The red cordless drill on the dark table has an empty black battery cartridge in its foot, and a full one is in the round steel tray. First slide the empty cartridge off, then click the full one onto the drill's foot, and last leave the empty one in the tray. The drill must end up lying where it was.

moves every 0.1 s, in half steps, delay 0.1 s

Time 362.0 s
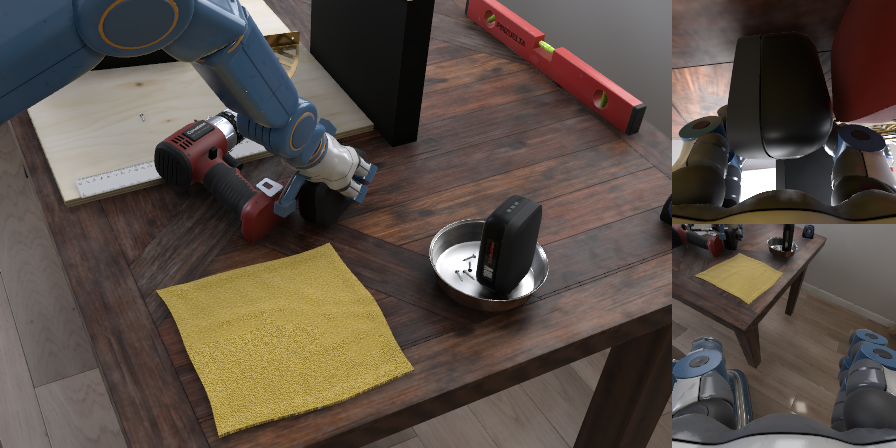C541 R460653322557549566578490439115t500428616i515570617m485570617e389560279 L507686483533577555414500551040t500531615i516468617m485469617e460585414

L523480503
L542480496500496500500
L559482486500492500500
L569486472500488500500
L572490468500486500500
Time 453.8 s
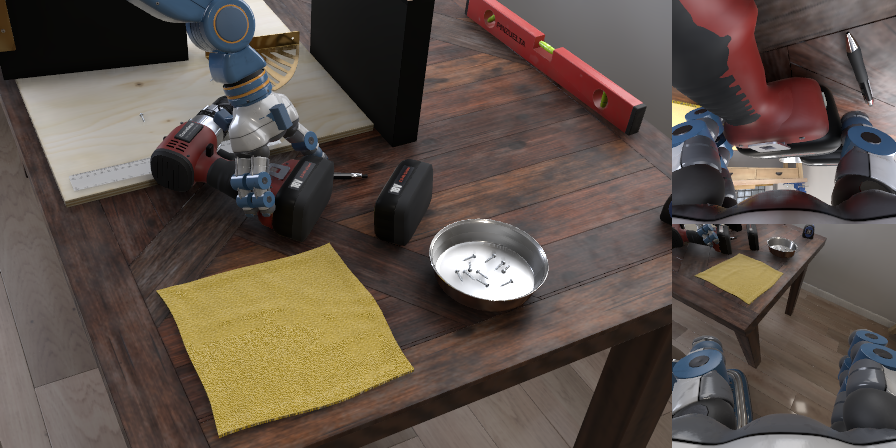C541 R460653322557549566578490439115t500428616i515570617m485570617e389560279 L491685478539588473557499582108t500567617i515437618m485437618e407595474

L500496500498500498500
L500494500497500496500
L500492500497500494500m500509502
L500490500
L500490502499500496500
hold
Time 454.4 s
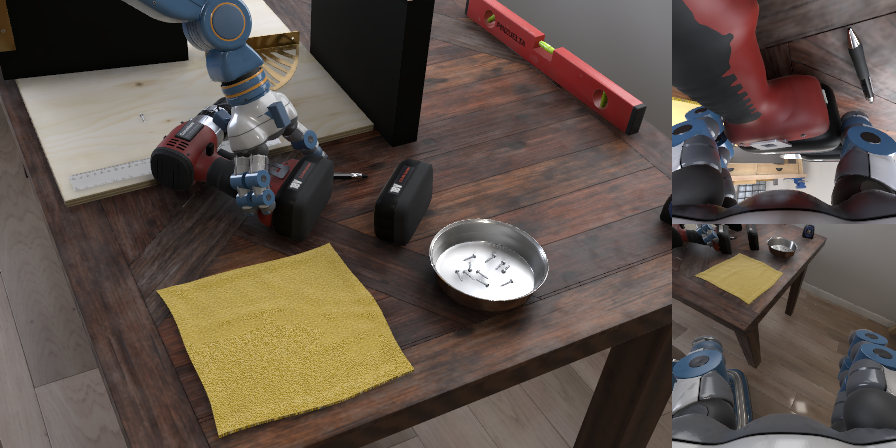C541 R460653322557549566578490439115t500428616i515570617m485570617e389560279 L491684478542586471558499582107t500567618i516437619m485438619e406595475

Lt500493502i497510502
hold
L500498500
hold
Lt500491503i498512502m500510502
Lt500487503i498515502m500513501
Lt500486503
Li498515502m500513501
Lm500514502
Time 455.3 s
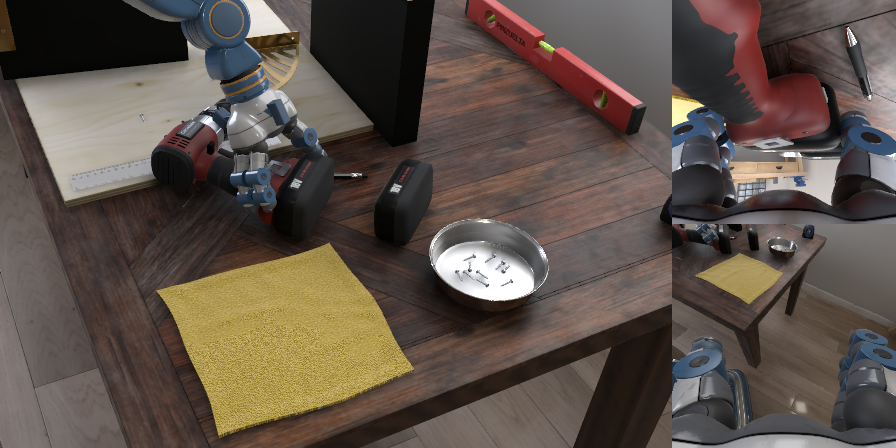C541 R460653322557549566578490439115t500428616i515570617m485570617e389560279 L491683478542586471557499582104t500565618i516438619m485440619e405595475

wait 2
L500496500t500483504i498519502m500517502
Lt500482504
L500494500499500496500i498520501m500518501
Lt500482503i498520502
hold
L500498500
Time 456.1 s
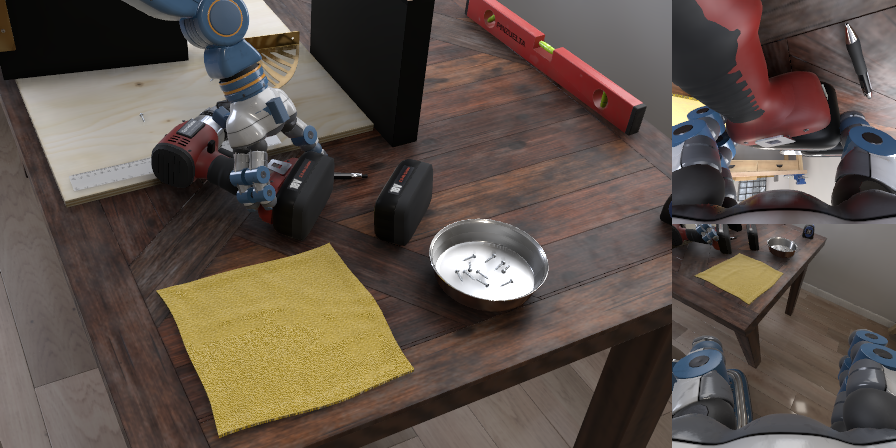C541 R460653322557549566578490439115t500428616i515570617m485570617e389560279 L491683478543585470558499582102t500564618i516439619m485441619e404596475

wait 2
Lt500487503i497517502m500513501
Lt500490502i497515502m500511501
L500500500502498500500t500492502i497513502m500510501
L500504500502498502500t500493502i497512502m500509501
L500508500503498504500t500493502i497511502m500507501
L500510500503498506500t500494502i497510502
